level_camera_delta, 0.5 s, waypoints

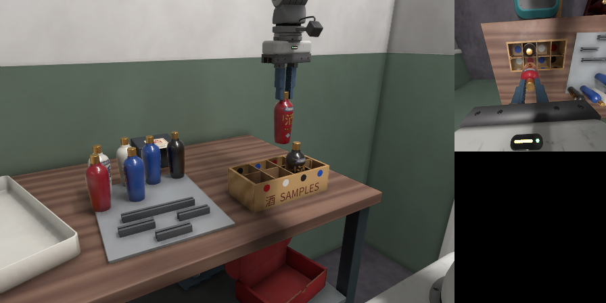R 137 124 759, 0 100 0, -85 0 -53, 19. Base. Camera 363, 0 33 94, 100 0 0

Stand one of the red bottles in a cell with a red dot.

R500578500500500500482 B500500500
